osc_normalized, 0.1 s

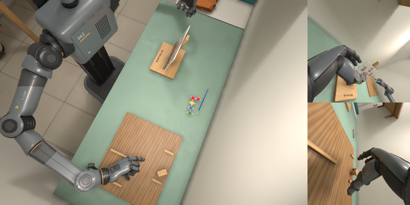R 639 -365 842, 66 12 -74, 10 96 25, 65, tips 17 -9 123, 28 100 125, 6 44 75, -13 40 66. L 356 390 968, 21 -97 7, -96 -20 19, 41, tips 17 -18 124, 26 -75 125, 6 -76 125, -13 -40 66. Camera 636 -241 1654, -15 21 -97, 79 61 1

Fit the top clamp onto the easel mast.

[0.016, 0.048, -0.007, -0.075, -0.037, 0.080, -0.32, 0.001, 0.013, 0.003, -0.001, -0.016, 0.004, 0.000, 0.000, 0.000, 0.000, 0.000, 0.000, -0.014, 0.008, 0.002, 0.000, 0.000, 0.000, -0.04, 0.000, 0.000, 0.000, 0.000, 0.000, 0.000, 0.000, 0.000, 0.000, 0.000, 0.000, 0.000]
